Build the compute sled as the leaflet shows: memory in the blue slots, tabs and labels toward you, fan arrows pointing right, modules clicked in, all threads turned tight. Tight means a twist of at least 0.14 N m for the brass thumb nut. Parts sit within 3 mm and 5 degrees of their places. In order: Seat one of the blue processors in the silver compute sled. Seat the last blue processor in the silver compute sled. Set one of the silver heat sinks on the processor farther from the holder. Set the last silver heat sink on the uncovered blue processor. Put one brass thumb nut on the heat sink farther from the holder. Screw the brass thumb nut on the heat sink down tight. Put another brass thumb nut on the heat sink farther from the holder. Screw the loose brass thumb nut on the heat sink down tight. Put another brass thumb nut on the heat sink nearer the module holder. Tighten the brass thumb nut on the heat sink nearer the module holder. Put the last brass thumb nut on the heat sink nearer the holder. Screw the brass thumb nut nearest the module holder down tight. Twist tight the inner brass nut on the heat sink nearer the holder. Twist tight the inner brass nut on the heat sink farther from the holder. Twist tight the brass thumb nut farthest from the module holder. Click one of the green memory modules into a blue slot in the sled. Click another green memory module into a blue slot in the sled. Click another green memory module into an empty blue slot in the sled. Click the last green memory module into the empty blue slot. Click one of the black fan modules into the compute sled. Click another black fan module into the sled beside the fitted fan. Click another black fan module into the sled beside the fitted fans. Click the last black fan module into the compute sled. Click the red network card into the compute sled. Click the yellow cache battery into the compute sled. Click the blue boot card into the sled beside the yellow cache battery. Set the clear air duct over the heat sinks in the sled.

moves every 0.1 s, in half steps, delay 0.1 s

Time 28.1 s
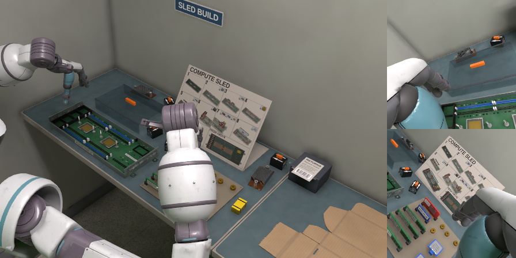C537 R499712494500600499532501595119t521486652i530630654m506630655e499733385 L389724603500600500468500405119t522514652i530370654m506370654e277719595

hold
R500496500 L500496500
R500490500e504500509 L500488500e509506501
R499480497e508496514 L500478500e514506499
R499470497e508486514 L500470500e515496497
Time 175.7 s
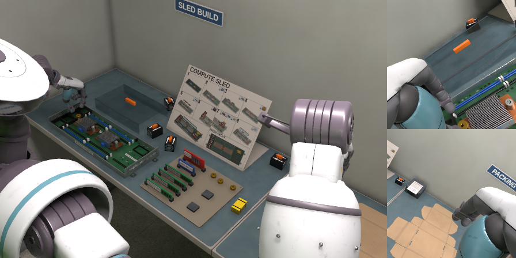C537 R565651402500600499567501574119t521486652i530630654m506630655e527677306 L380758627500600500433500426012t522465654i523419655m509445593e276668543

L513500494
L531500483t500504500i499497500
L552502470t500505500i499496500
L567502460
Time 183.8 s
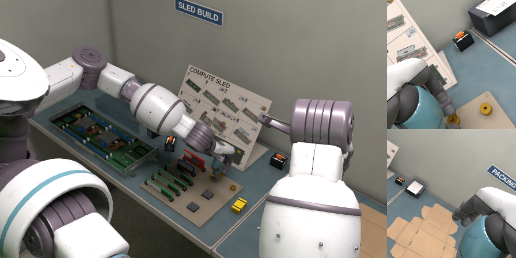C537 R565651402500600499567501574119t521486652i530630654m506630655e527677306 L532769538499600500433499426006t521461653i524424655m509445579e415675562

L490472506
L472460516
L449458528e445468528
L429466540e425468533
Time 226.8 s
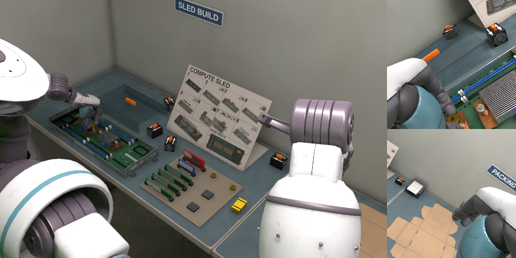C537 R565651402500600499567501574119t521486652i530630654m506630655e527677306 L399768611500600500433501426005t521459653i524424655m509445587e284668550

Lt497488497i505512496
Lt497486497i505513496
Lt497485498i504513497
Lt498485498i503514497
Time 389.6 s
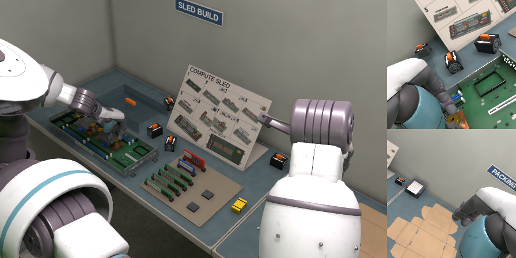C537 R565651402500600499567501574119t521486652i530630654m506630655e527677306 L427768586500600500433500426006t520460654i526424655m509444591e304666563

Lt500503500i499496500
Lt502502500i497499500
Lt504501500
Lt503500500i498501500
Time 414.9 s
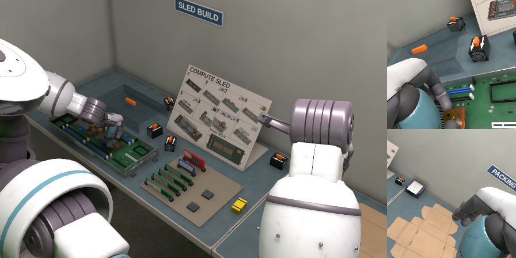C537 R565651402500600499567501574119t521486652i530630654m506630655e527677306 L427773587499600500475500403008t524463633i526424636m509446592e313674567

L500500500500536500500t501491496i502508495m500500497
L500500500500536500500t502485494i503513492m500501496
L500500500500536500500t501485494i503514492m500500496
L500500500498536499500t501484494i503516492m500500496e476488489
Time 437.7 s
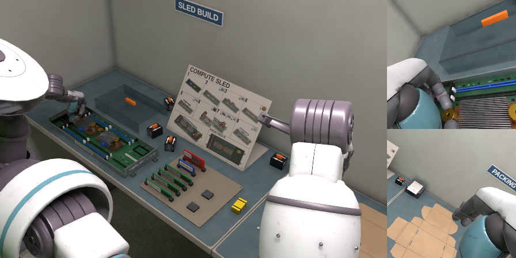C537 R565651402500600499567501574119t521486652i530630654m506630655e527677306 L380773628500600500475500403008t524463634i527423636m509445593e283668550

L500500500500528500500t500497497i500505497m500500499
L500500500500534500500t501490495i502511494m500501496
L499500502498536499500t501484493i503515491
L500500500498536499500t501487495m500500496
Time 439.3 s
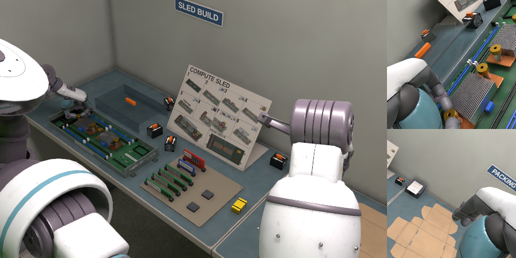C537 R565651402500600499567501574119t521486652i530630654m506630655e527677306 L381773629499600500405499469006t528461633i527426636m509444579e285668551

hold
hold
L500500500500500500500
hold
hold
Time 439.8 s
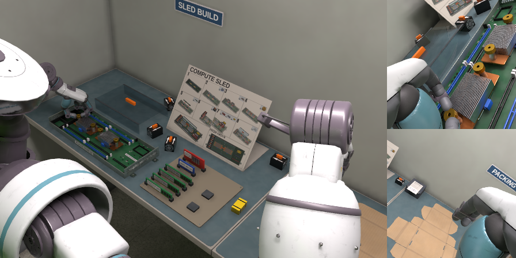C537 R565651402500600499567501574119t521486652i530630654m506630655e527677306 L381773629499600500403499474006t528461633i527426636m509444579e286669552

hold
Lt497487494i503515492
Lt498495498i501506497
Lt500501500i500501500
Li500499500
Lt500501500
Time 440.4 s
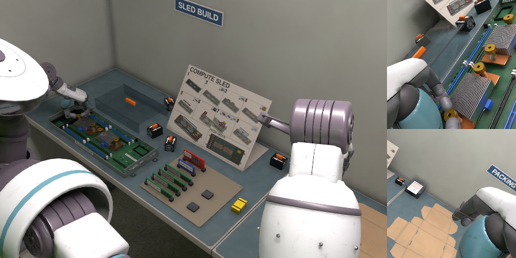C537 R565651402500600499567501574119t521486652i530630654m506630655e527677306 L381773629499600500403499474008t528462633i526425636m509444579e286669552

Lt499501500i500499500
Lt500502500i500498500
Lt499507501i499493499m500501503
Lt497507500i499491498m500501507
Lt497504500i499494499m500500507
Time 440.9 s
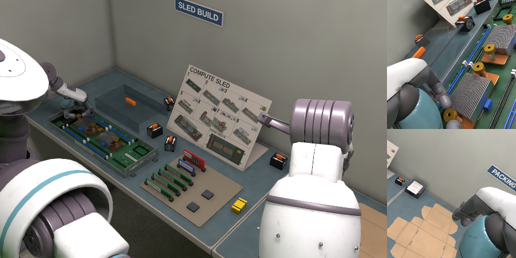C537 R565651402500600499567501574119t521486652i530630654m506630655e527677306 L381773629499600500403499475017t527469633i526418635m509445582e286669552

Lt498499500i500498500m500500508
Lt499498500m500500506
Lt499498500i500501500m500501505
Li500501500m500501503
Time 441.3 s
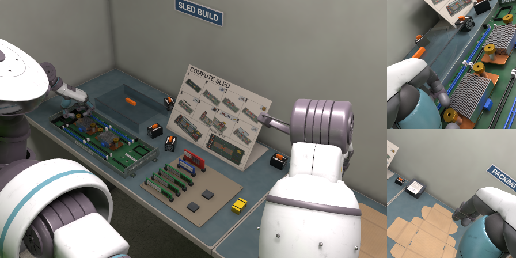C537 R565651402500600499567501574119t521486652i530630654m506630655e527677306 L381773629499600500403499475017t525468633i526416635m509445590e286669552

hold
hold
L500494500
L500484500500502500500
L500470500
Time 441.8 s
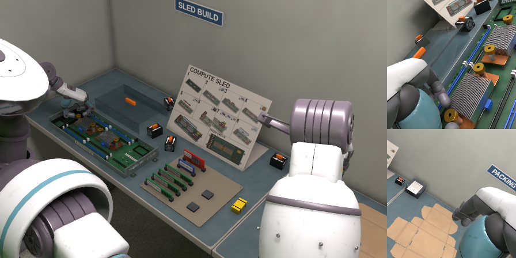C537 R565651402500600499567501574119t521486652i530630654m506630655e527677306 L381772629499600500403499475015t524467633i526416635m509446592e286669552

L501460498
L501462498
L501474498
L500488500
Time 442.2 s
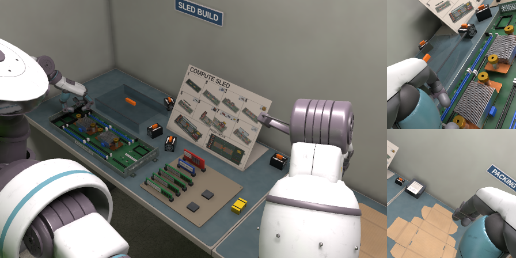C537 R565651402500600499567501574119t521486652i530630654m506630655e527677306 L381764628499600500403500476015t524467633i526416635m509446592e284668550

L499496502
hold
hold
hold
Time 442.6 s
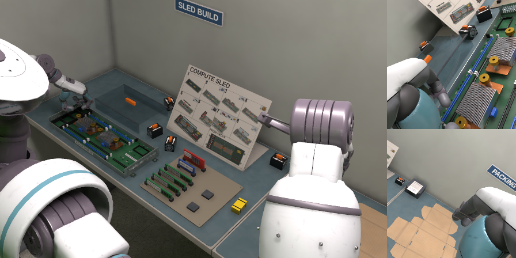C537 R565651402500600499567501574119t521486652i530630654m506630655e527677306 L381763629499600500403499476015t524467633i526416635m509446592e283668550

Lt500502503i500497505m499500503
Lt500512513i500484515m499496521
Lt500527520i503468519m498478546
Lt501538515i506463512m500439555
Lt498534505i506473503m501435539
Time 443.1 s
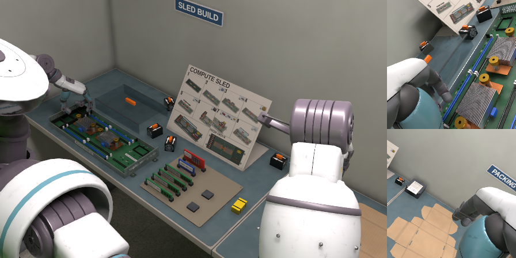C537 R565651402500600499567501574119t521486652i530630654m506630655e527677306 L381763629499600500403499476053t525487651i527390654m507435629e283668550

Lt497520499i506488499m502454514
Li503496499m502476500
Lm501489499
hold
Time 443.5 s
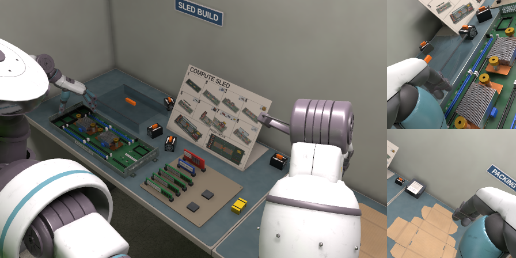C537 R565651402500600499567501574119t521486652i530630654m506630655e527677306 L381763629499600500403499476119t522514652i533371654m509374655e283668550

Lt500499500i500503501m500502500
L506500494t500496501i500507501m500507500
L513500485501498498500t500493501i500510501m500510500
L525498473501496498500t500491501i500510500m500510500
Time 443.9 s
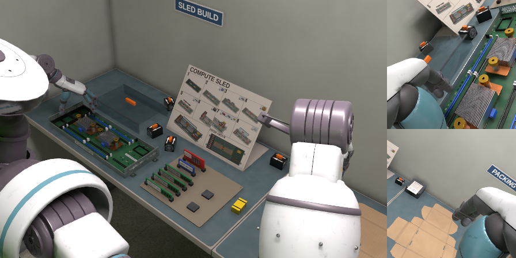C537 R565651402500600499567501574119t521486652i530630654m506630655e527677306 L382763628500600500403500476115t522511653i533376655m509376654e283668550

L534498462499494497500t500490501i501510500m500510500
L543496449499492497500t500489500i501510500m500511500
L550498441502490497500t500489500i500511500m500511500
L556498435502490497500t500490500i500511500m500511500
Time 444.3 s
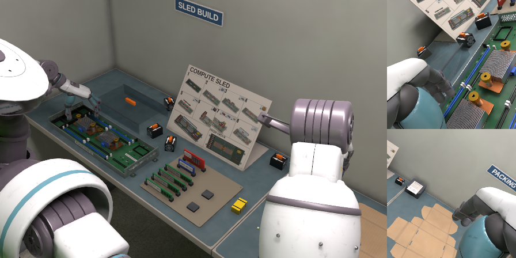C537 R565651402500600499567501574119t521486652i530630654m506630655e527677306 L390763619501600500405501470088t522498654i534390655m509389654e282668548

L557498434500490496500t499490500i500510500m500511500
L557496434500490496500t500490500i500510500m500511500
L557498434500490496500t500490500i500511500m500511500
L557498434500490496500t500491500i500511500m500511500
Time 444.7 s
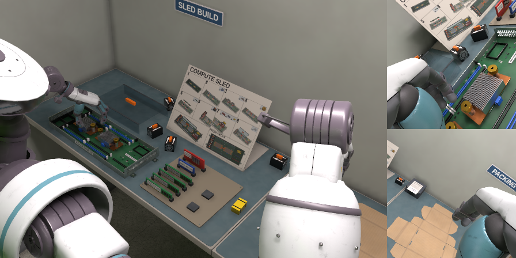C537 R565651402500600499567501574119t521486652i530630654m506630655e527677306 L402762605503600502407504463062t521485654i534403655m509403655e281668548

L556498435501490498500t500491500i500511500m500511500
L556498435501490498500t500490500i500511500m500511500e522498517
L559496435500488496500t500490500i500511500m500511500e527496520
L559496435500488496500t500489500i500507500m500505500e531500522
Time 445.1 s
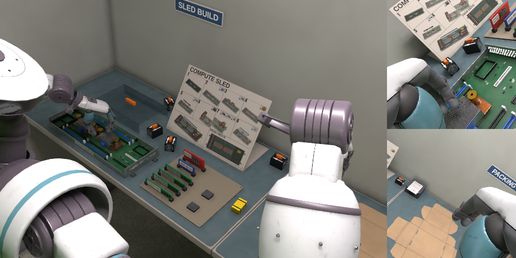C537 R565651402500600499567501574119t521486652i530630654m506630655e527676306 L414762590505600503411506456036t522474654i534417655m509417655e284668550

L554500434502490497500t500489500i500506500m500505500e533504523
L556498435502490497500t500495499i500502499m500501499e540504527
L556496435502490497500t501492497i499507498m500507498
L557498434502490497500t500498500i500501500m500502500
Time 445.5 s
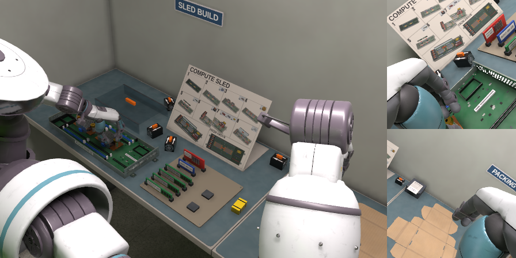C537 R565651402500600499567501574119t521486652i530630654m506630655e527677306 L428761574508600505415509448017t522462653i534425654m509424654e294669557

L557498434501490498500t499498501
L557498434501490498500m500499501
L558498436502488497500t500496499i500502499m500502499e571514537
L556500435502488497500t500498500i500500499m500501500e578514536
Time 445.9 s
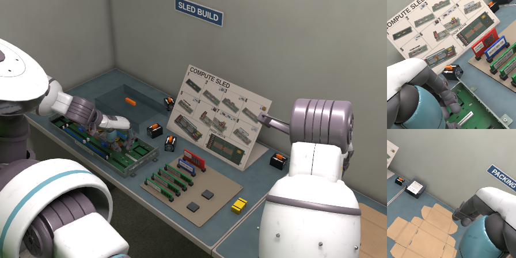C537 R565651402500600499567501574119t521486652i530630654m506630655e527676306 L439761562509599507419511442015t521460653i534425655m509425654e303671563

L557496434502490497500i500499500m500500501e585518533
L557496434501490498500m500499501e590522531
L557500434501490498500e597526528
L557500434504490498500e603528525
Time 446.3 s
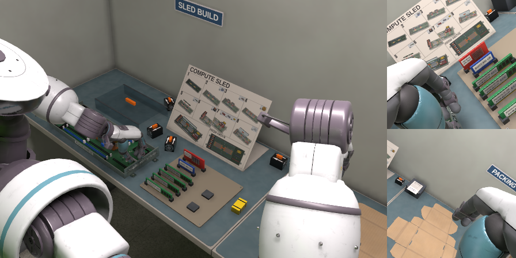C537 R565651402500600499567501574119t521486652i530630654m506630655e527677306 L453760546511599509426514435013t521459653i534425655m509425655e327677572

L557498434504490498500e609528519
L557502434503490499500e612532514
L557506438503490499500e613534508
L548516445501492498500e598536502
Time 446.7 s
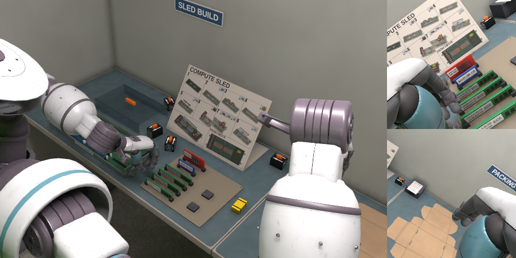C537 R565651402500600499567501574119t521486652i530630654m506630655e527676306 L464760534511599511431516430013t521459653i534425655m509425655e345682574

L538524455501494498500e578536497
L522526474503496499500e551528495
L510524487e526518494
L502516497
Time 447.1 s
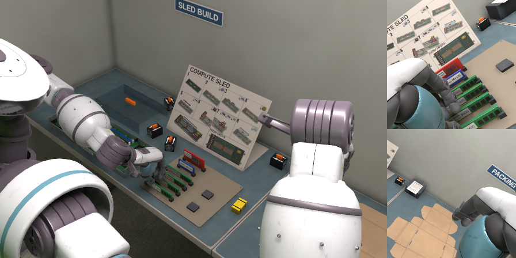C537 R565651402500600499567501574119t521486652i530630654m506630655e527676306 L472766525511598513434517427013t521459653i534425655m509425655e363690574

hold
hold
hold
L506508497500498500500
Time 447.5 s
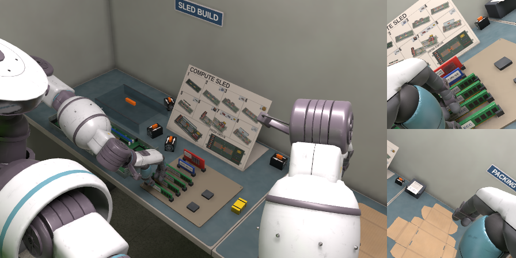C537 R565651402500600499567501574119t521486652i530630654m506630655e527676306 L471766525511598513434517427013t521459653i534425655m509425655e363690574

L513516494
L515520495499498502500
L511520497
L505520499
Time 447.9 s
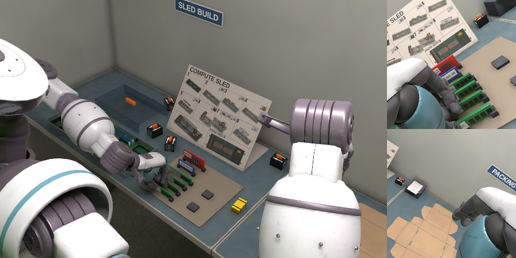C537 R565651402500600499567501574119t521486652i530630654m506630655e527676306 L474770524511599513435517426013t521459653i534425655m509425655e366692573

L500516500
L500510500e502500501
L500506500
L500504500
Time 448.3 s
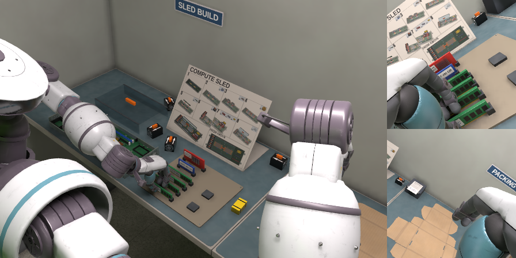C537 R565651402500600499567501574119t521486652i530630654m506630655e527676306 L474773524511599513435517426013t521459653i534425655m509425655e367694572

hold
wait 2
Lt500496500i500503500m500504500
Lt500494500i500505500m500506500
Li500505500
